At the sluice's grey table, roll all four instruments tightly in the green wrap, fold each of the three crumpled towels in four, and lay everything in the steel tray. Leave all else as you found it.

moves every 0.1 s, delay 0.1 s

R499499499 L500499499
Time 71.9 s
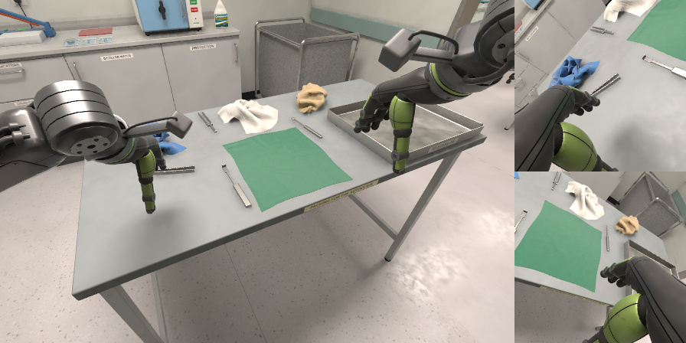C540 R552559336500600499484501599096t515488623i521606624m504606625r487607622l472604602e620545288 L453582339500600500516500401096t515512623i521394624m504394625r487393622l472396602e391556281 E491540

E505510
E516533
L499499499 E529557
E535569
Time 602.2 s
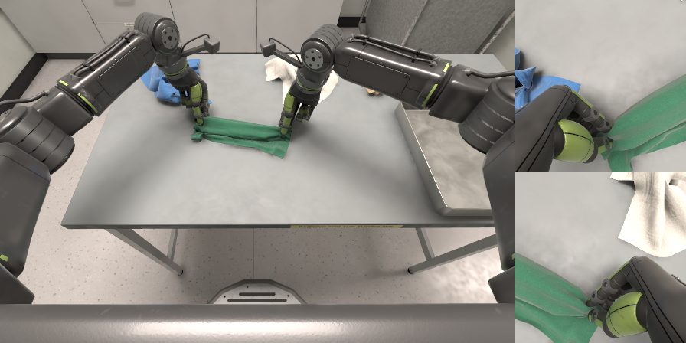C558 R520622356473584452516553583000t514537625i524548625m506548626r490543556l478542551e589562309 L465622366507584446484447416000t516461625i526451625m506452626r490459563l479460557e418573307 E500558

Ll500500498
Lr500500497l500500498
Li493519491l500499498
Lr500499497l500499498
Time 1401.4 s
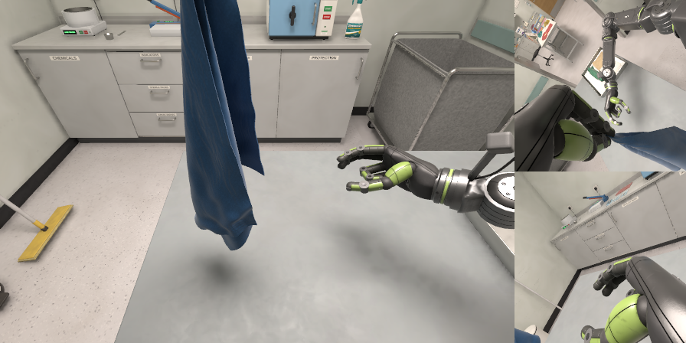C542 R545580336405531500500500600049t515515624i524579625m506579625r490540566l478539559e635555251 L491494322504598517403500526000t514458625i525453624m506452626r490457556l478458551e432504294 E500542

hold
hold
hold
hold
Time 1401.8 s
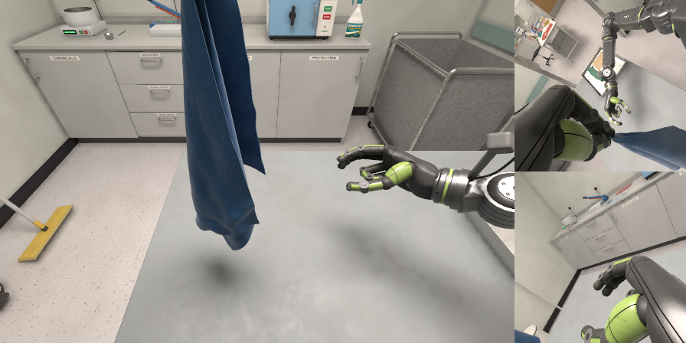C542 R545580336405531500500500600049t515515624i524579625m506579625r490540566l478539559e635555251 L491494322504598517403500526000t514458625i525453624m506452626r490457556l478458551e432504294 E500542

hold
hold
hold
hold
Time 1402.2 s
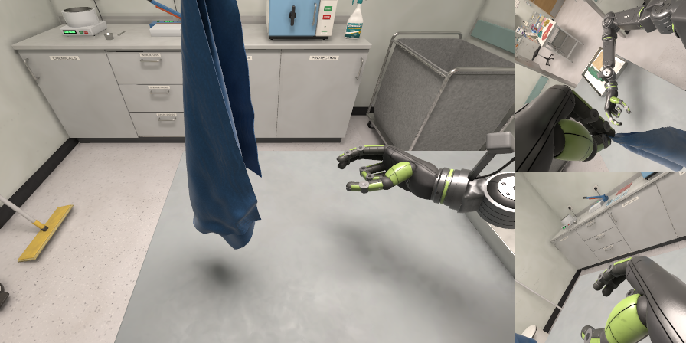C542 R545580336405531500500500600049t515515624i524579625m506579625r490540566l478539559e635555251 L491494322504598517403500526000t514458625i525453624m506452626r490457556l478458551e432504294 E500542

hold
hold
hold
hold
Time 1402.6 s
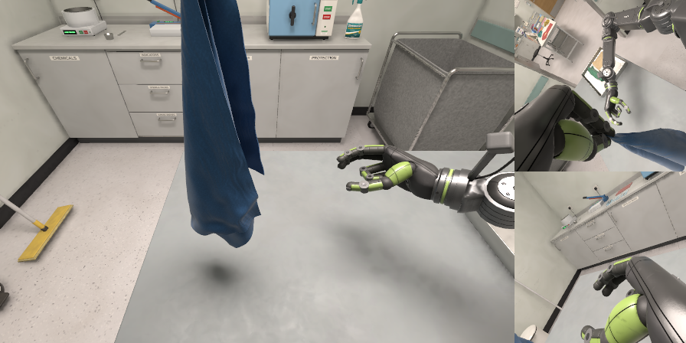C542 R545580336405531500500500600049t515515624i524579625m506579625r490540566l478539559e635555251 L491494322504598517403500526000t514458625i525453624m506452626r490457556l478458551e432504294 E500542

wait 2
Rt500501500i500499500m500499500
R496498498500498500500t500504500m500498500
R493498497500496501500t501513499i499494500m500494499r500500498l501500499e499506504 Le501499500
R488498496500493501500t500504500i500498500m500498500r499500500l501500500e498509507
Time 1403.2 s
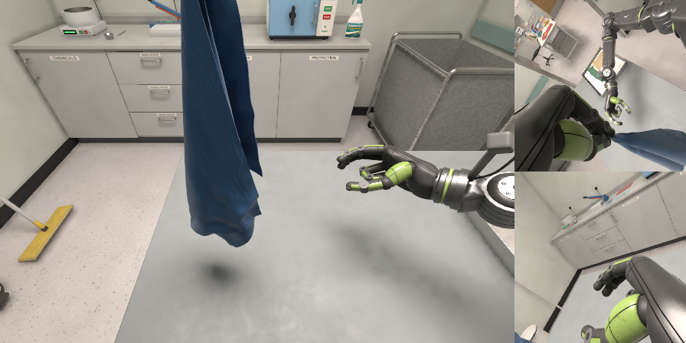C542 R544580335405531499499500600047t515516624i524578625m506578625r490540566l478539559e635556251 L491494322504598517403500526000t514458625i525453624m506452626r490457556l478458551e432504294 E500542

R483498494499490502500t501513498i499492499m500493498r500500498l500500499e496511512
R479497493499487502500t499496501i500499500m500500501r500500501l500500501
R476498492499485502500
R475497492500484503500e491514523
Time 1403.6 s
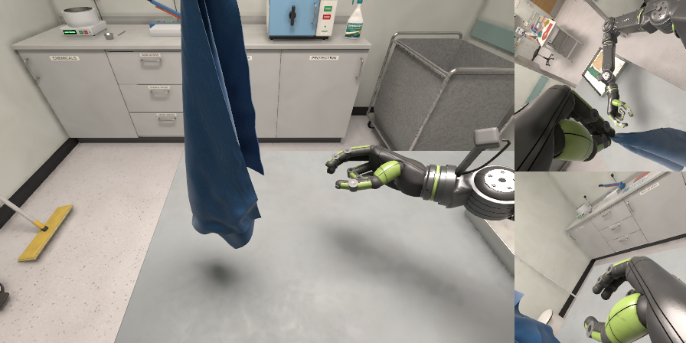C542 R538579333405528485484501599031t516526623i523572625m506572624r490540565l479539559e633560256 L491494322504598517403500526000t514458625i525453624m506452626r490457556l478458551e432504294 E500542

R474497492500484503500m500501500e489518524
R474497491499484503500e488517524
R475497491499485503500e486517524
R476499491499488502500e487519519
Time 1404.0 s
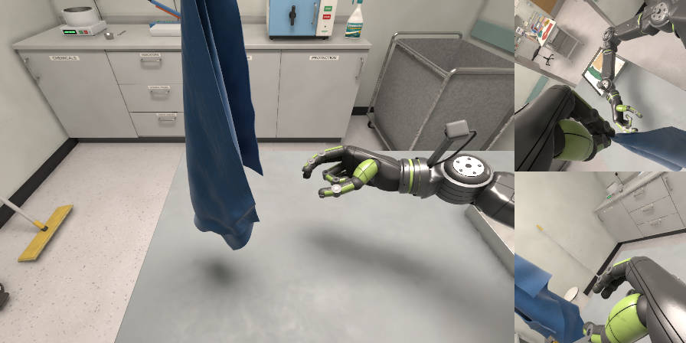C542 R527578328411523462461501592040t515519624i523574625m506574625r490540566l479539560e629566266 L491494322504598517403500526000t514458625i525453624m506452626r490457556l478458551e432504293 E500542

R477500490500491501500e487518516
R478501489500494501500e490514511
R480502489500497501500e493511507
R483503489e494511504
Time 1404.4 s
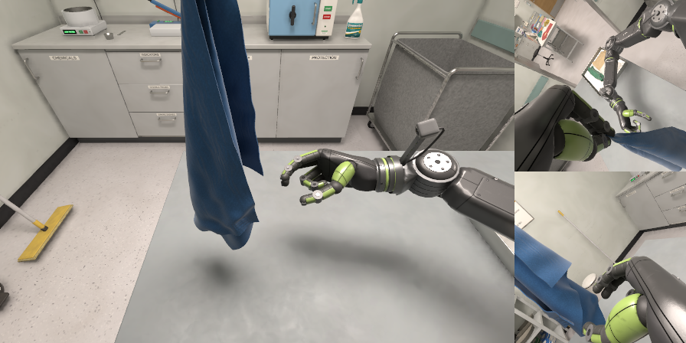C542 R518579324417521449448500585040t515519624i523574625m506575625r490540566l479539560e624574273 L491494322504598517403500526000t514458625i525453624m506452626r490457556l478458551e432504293 E500542

R486503490
R490501493
R493501496
R496499498
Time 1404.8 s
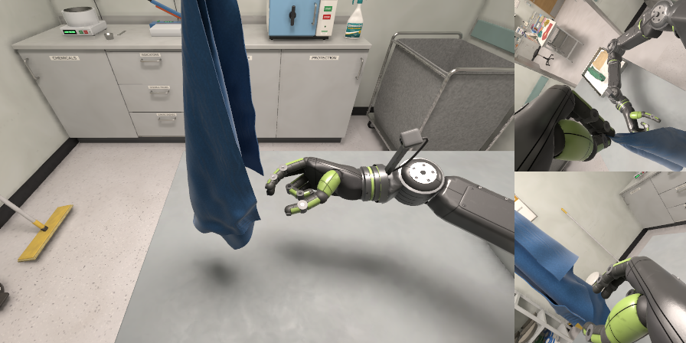C542 R512580320417520448447500585040t515519624i523574625m506575625r490540566l479539560e622577274 L491494322504598517403500526000t514458625i525453624m506452626r490457556l478458551e432504294 E500542

hold
hold
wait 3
R498499499
hold
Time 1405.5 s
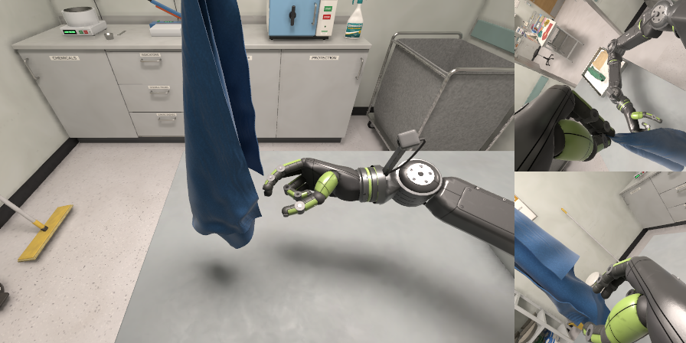C542 R511580320417520448447500585040t515519624i523574625m506575625r490540566l479539560e622576275 L491494322504598517403500526000t514458625i525453624m506452626r490457556l478458551e432504293 E500542

R498499499
hold
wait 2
R494500496
R490501493
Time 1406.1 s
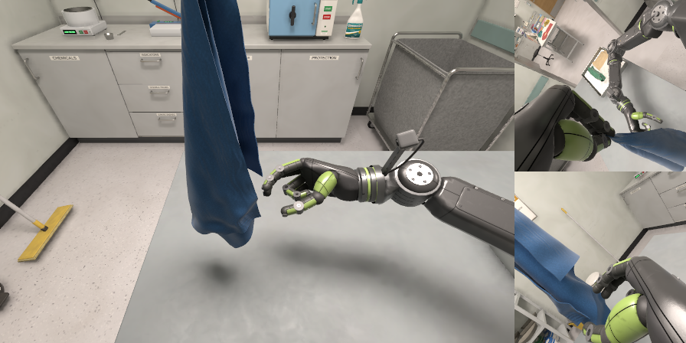C542 R511580320417520448447500585040t515519624i523574625m506575625r490540566l479539560e622577275 L491494322504598517403500526000t514458625i525453624m506452626r490457556l478458551e432504293 E500542

R488501492
R488501492
R488501492
R490502493
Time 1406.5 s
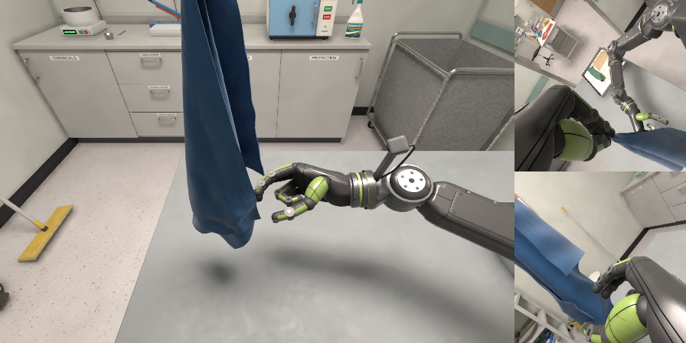C542 R507581317417520448447500585040t515519624i523574625m506575625r490540566l479539560e621577276 L491494322504598517403500526000t514458625i525453624m506452626r490457556l478458551e432504293 E500542

R491501494
R492501495
hold
hold
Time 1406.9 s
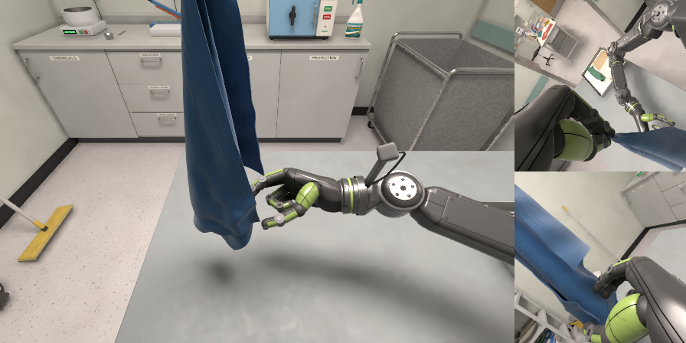C542 R503582315417520448447500585040t515519624i523574625m506575625r490540566l479539560e619577278 L491494322504598517403500526000t514458625i525453624m506452626r490457556l478458551e432504293 E500542

hold
R499499499t500506500i500496500m500495500
hold
R498499498i500496500m500495500
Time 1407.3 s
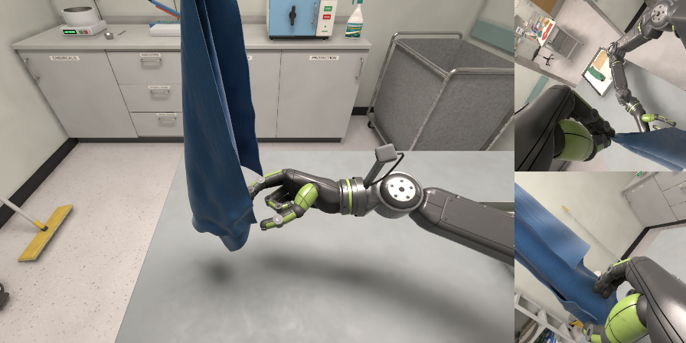C542 R503582315417520448447500585038t515520624i523573625m506574625r490540566l479539560e619577278 L491494322504598517403500526000t514458625i525453624m506452626r490457556l478458551e432504293 E500542

Rt500505500i500496500m500495500
Rt500504500i500496500m500495500
Rt500504500i500496500m500495500
Rt500504500i500496500m500495500
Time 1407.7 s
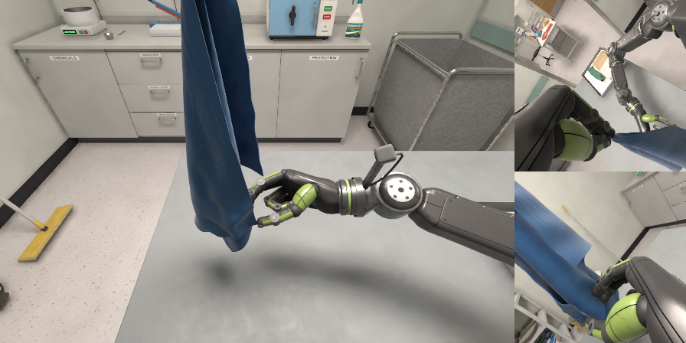C542 R502582315417520448447500585025t515527625i523567625m506567625r490540566l479539560e619577278 L491494322504598517403500526000t514458625i525453624m506452626r490457556l478458551e432504293 E500542

Rt500504500i500496500m500495500
Rt500504500i500496500m500495500
Rt500505500i500495500m500495500
Rt500505500i500495500m500495500
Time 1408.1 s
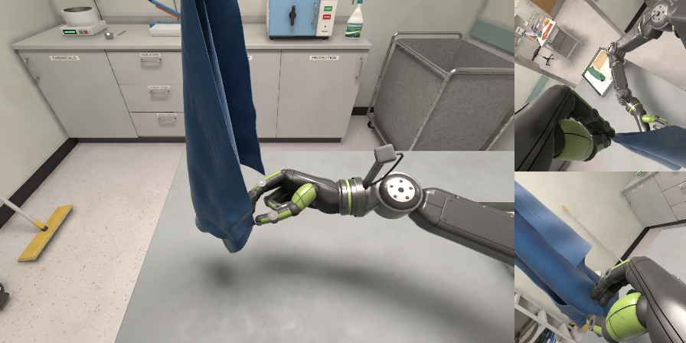C542 R502582315417520448447500585015t515532625i523563625m506561625r490540566l479539560e619577278 L491494322504598517403500526000t514458625i525453624m506452626r490457556l478458551e432504293 E500542

Rt500505500i500495500m500495500
Rt500505500i500495500m500495500
Rt500505500i500495500m500494500
Rt500505500i500495500m500494500
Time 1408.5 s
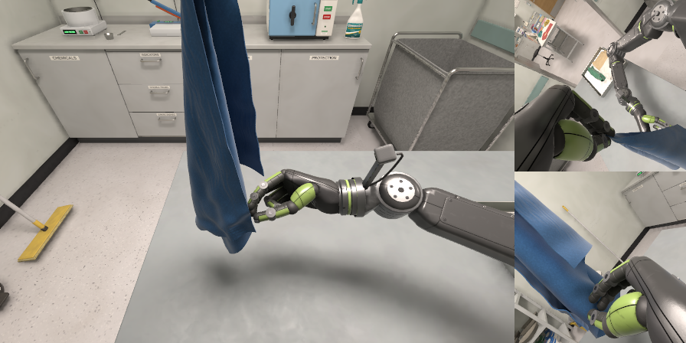C542 R502582315417520448447500585003t515538625i523557625m506554626r490540566l479539560e619577278 L491494322504598517403500526000t514458625i525453624m506452626r490457556l478458551e432504293 E500542

Rt500506500i500495500m500494500
Rt500506500i500495500
Rt500506499i500494499
Rt500509497i499495498m499494497
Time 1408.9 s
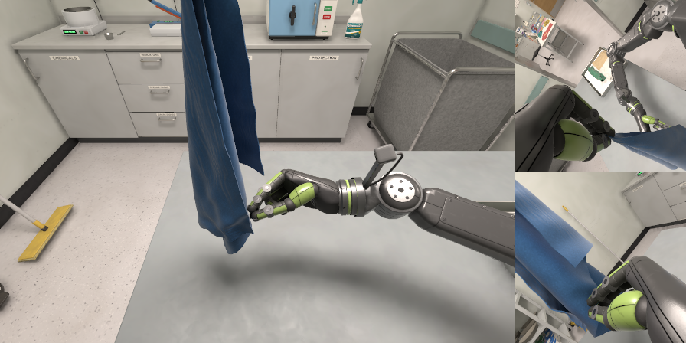C542 R502582315417520448447500585000t515541625i524552626m507550627r490540566l479539560e619577278 L491494322504598517403500526000t514458625i525453624m506452626r490457556l478458551e432504293 E500542

R500499499t501514494i498493497m499492495r500500499l500500499
R502498501t500507497i500501500m500499497
R504498502t500491499i501511501m500513499r500501500
R507497503t499481500i500518501m501518501r500500501l500500501
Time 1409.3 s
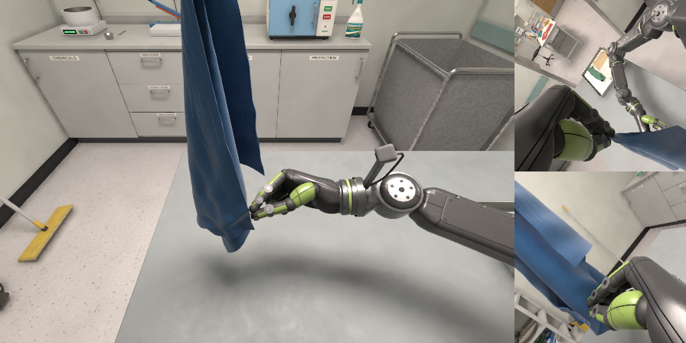C542 R503582315417520448447500585000t516542625i524550625m507549626r490540565l479539559e619577278 L491494322504598517403500526000t514458625i525453624m506452626r490457556l478458551e432504293 E500542

R509497504t499480500i500517500m501520500
R510496506i499513499m499512500
R510496506i499506499
R509496505
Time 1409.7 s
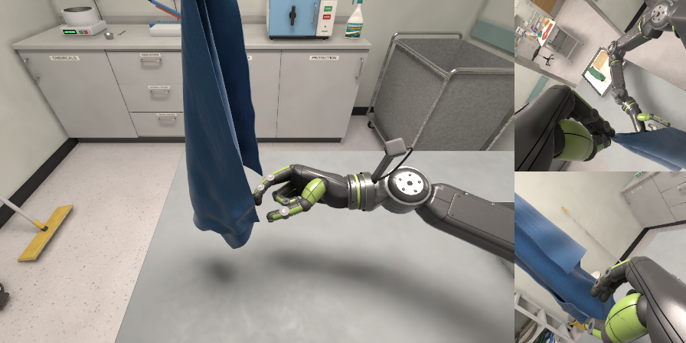C542 R507581317417521448447500585030t515524625i524569626m507570625r490540566l478539560e621577276 L491494322504598517403500526000t514458625i525453624m506452626r490457556l478458551e432504294 E500542

R508497505
R507497504
R506497503
R503498501
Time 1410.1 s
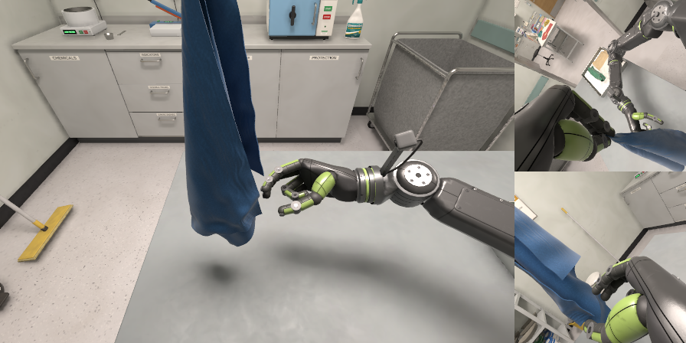C542 R511580320417520448447500585034t515522624i524571625m506571625r490540566l478539560e621577275 L491494322504598517403500526000t514458625i525453624m506452626r490457556l478458551e432504293 E500542

hold
R499499499
hold
hold
hold
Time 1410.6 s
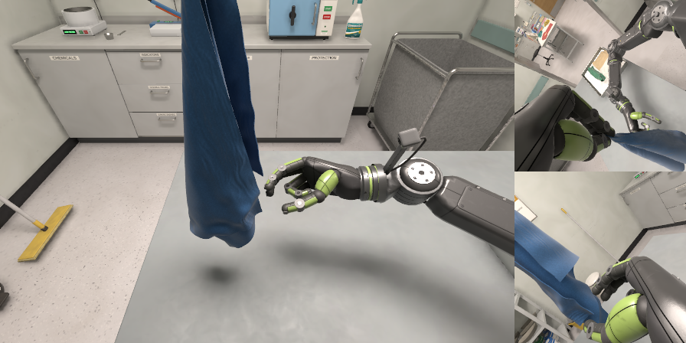C542 R512580320417520448447500585034t515522624i524571625m506571625r490540566l478539560e622577275 L491494322504598517403500526000t514458625i525453624m506452626r490457556l478458551e432504293 E500542

hold
hold
hold
hold
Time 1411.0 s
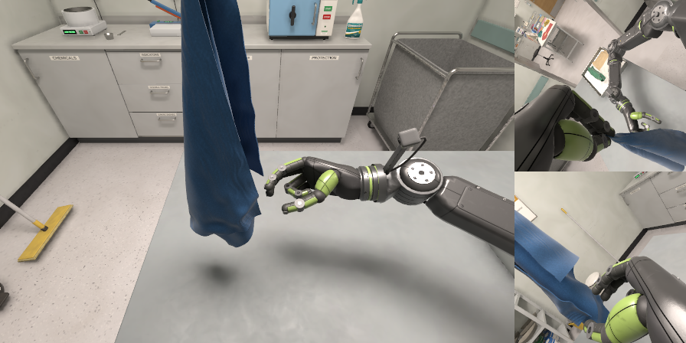C542 R512580320417520448447500585034t515522624i524571625m506571625r490540566l478539560e622577275 L491494322504598517403500526000t514458625i525453624m506452626r490457556l478458551e432504293 E500542

hold
hold
hold
hold
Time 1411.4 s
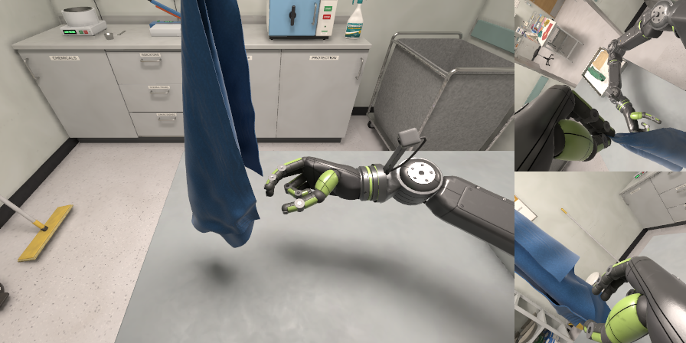C542 R512580320417520448447500585034t515522624i524571625m506571625r490540566l478539560e622577275 L491494322504598517403500526000t514458625i525453624m506452626r490457556l478458551e432504293 E500542

hold
hold
hold
hold
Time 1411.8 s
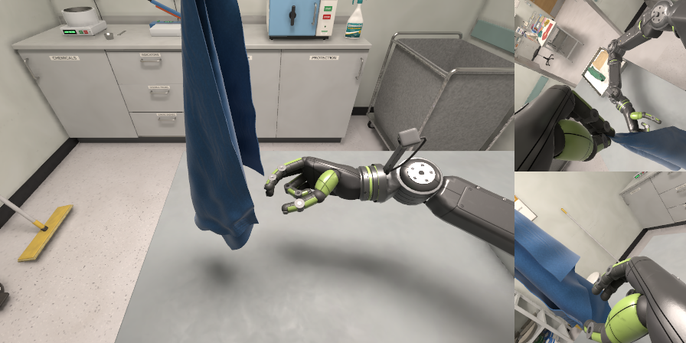C542 R512580320417520448447500585034t515522624i524571625m506571625r490540566l478539560e622577275 L491494322504598517403500526000t514458625i525453624m506452626r490457556l478458551e432504293 E500542

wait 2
R500499500500501500500
R500499501500502500500 L499499500500499500500
R501499502500504499500 L499499502500497500500
R503499503500506499500 L499499504500495500500
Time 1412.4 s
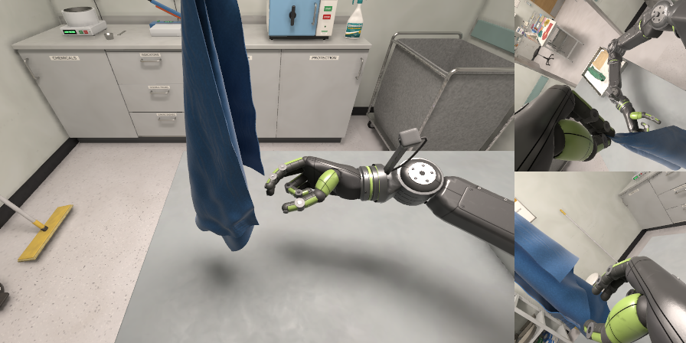C542 R512580321416520450449500586034t515522624i524571625m506571625r490540566l478539560e622577274 L491494322504598517403500525000t514458625i525453624m506452626r490457556l478458551e432504293 E500542

R504500505500508499500 L499499505500494500500
R504500506500509500500 L499499506501493500500
R504499506501509500500 L499499506501493499500
R504499507500509499500 L498499506500493499500
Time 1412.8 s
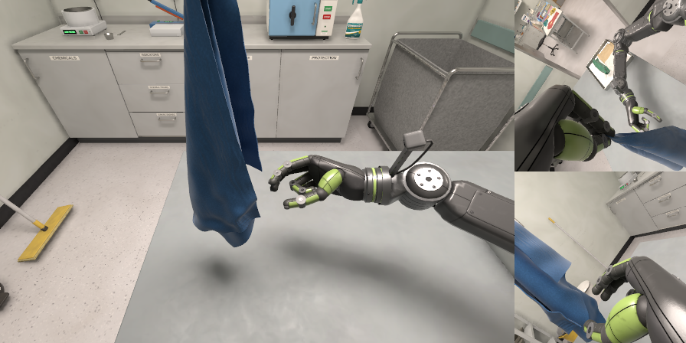C542 R513580324411521459458500591034t515522624i524571625m506571625r490540566l478539560e624575272 L491494325502598517401499516000t514458625i525453625m506452626r490457556l478458551e432504293 E500542

R504499506500509499500 L498499507500493500500
R504499506501509499500e505486497 L499499507500493500500
R504499506500509499500 L500499506500493500500
R504499507500510500500 L499499506501492500500
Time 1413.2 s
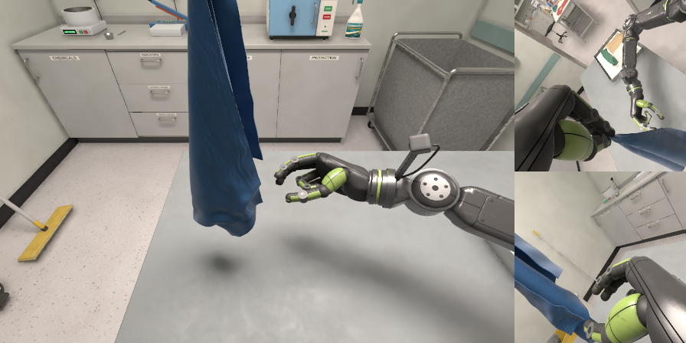C542 R515580327407522472471500596034t515522624i524571625m506571625r490540566l478539560e626570270 L491494328501599517400500506000t514458625i525453625m506452626r490457556l478458551e432503293 E500542

R503499507500510500500 L499499506501492500500
R502499506500509499500 L499499507500493500500
R501498505501508499500 L499499507500493500500
R503499505501508500500 L499499506500493500500
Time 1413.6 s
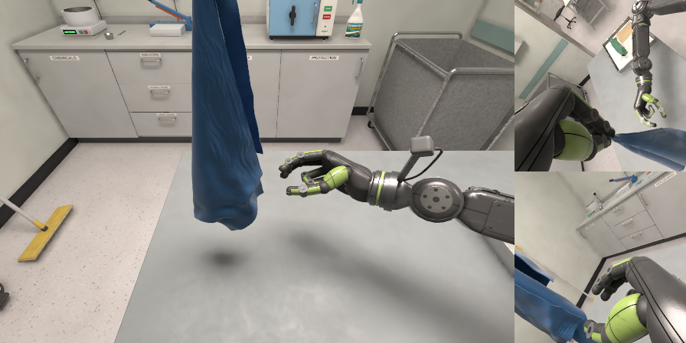C542 R517580331404523485485501599034t515522624i524571625m506571625r490540566l478539560e628561270 L491494332499598518400500495000t514458625i525453625m506452626r490457556l478458551e433502292 E500542

R504500505500508500500 L498499505500494500500
R503500505500507499500 L499499504500495500500
R502500504500505499500 L499499503501496500500
R501500502500504499500 L499499501501497500500
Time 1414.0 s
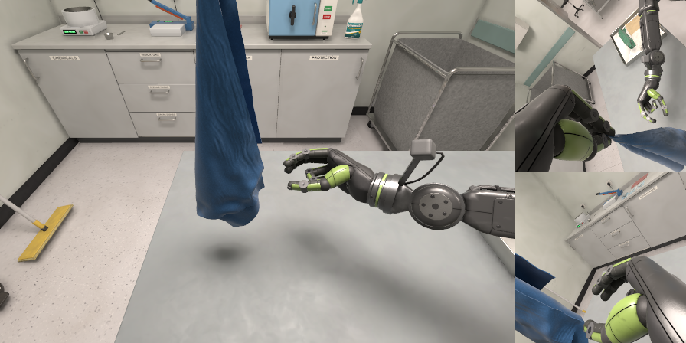C542 R519580335403523497497500600034t515522624i524571625m506571625r490540566l478539560e626547272 L491494335497599517401499485000t515458625i525453625m506452626r490457556l478458551e434502292 E500542

hold
R499499499
hold
hold
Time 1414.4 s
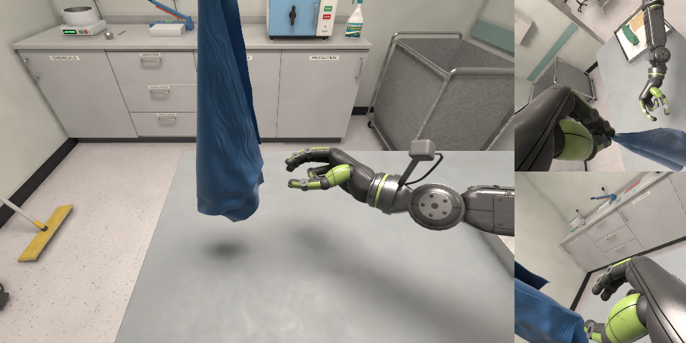C542 R519580335403524500500500600034t515522624i524571625m506571625r490540566l478539560e626545273 L491494335496598518402499483000t515458625i525453625m506452626r490457556l478458551e434502292 E500542

hold
hold
hold
hold
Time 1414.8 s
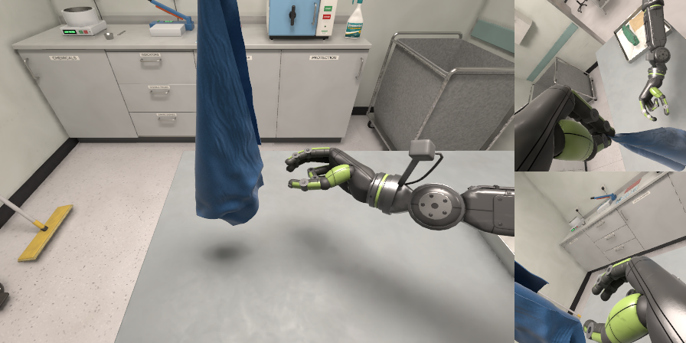C542 R519580336403524500500500600034t515522624i524571625m506571625r490540566l478539560e626545273 L491494335496598518402499483000t515458625i525453625m506452626r490457556l478458551e434502292 E500542

hold
hold
hold
hold
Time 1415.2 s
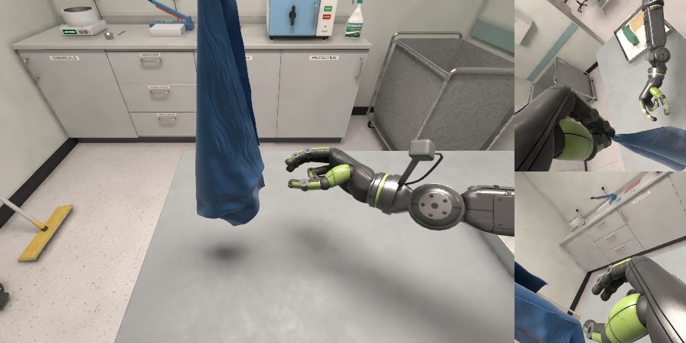C542 R519580336403524500500500600034t515522624i524571625m506571625r490540566l478539560e626545273 L491494335496598518402499483000t515458625i525453625m506452626r490457556l478458551e434502292 E500542

hold
hold
hold
hold
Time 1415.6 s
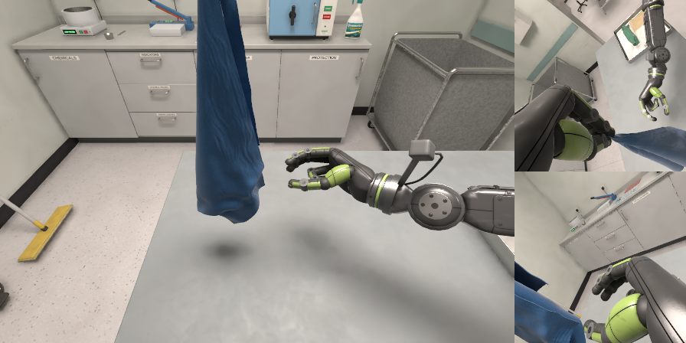C542 R519580335403524500500500600034t515522624i524571625m506571625r490540566l478539560e626545273 L491494335496598518402499483000t515458625i525453625m506452626r490457556l478458551e434502292 E500542

hold
hold
hold
hold
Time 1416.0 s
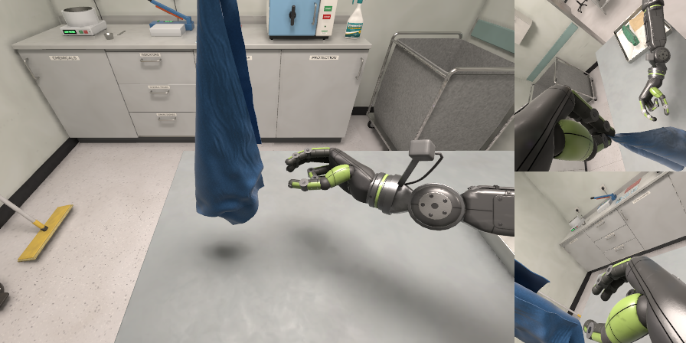C542 R519580335403524500500500600034t515522624i524571625m506571625r490540566l478539560e626545273 L491494335496598518402499483000t515458625i525453625m506452626r490457556l478458551e434502292 E500542

hold
hold
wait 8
R498499499500499500500t500504500i500496500m500496500
R497499499500498500500t501507499i500497500m500497499r500500499l501500499
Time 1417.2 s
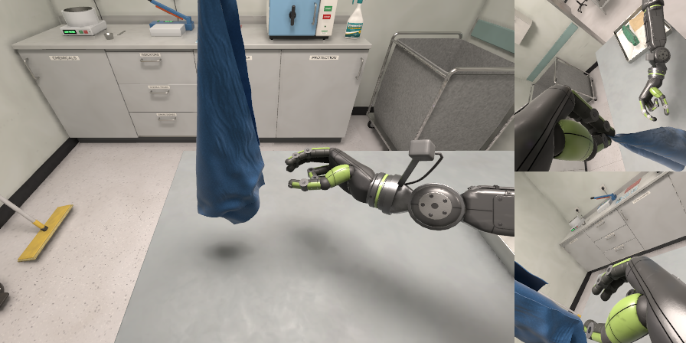C542 R519580335403524500500500600034t515522624i524571625m506571625r490540566l478539560e626545273 L491494335496598518401499483000t515458625i525453625m506452626r490457556l478458551e434502292 E500542

R494498499500495500500t500503500i500497500m500497500r499500500l501500500
R492498498500493500500t501508498i500497499m500496498r500500499l500500499
R490499498500492500500t500498500i501500500m500501500r500500501l500500501
R491500499500492500500t500506499i500497499m500497499r500500499l500500499
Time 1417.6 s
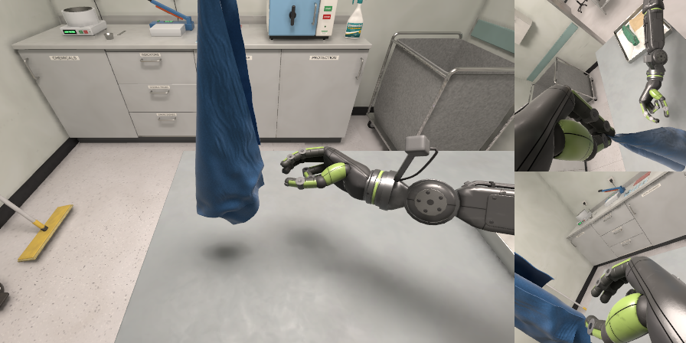C542 R517580335403524492492500600022t516529623i524567625m506566624r490540565l479539559e626549274 L491494335496598518402499483000t515458625i525453625m506452626r490457556l478458551e434502292 E500542

R492501500500492499500t500510498i499494499m500495499r500500497l501500497
R493500500500492499500t501512497l501500497
R491498499500491500500t500494501i500503501m500503501r500500501l500500501
R490498499501491501500l500500502
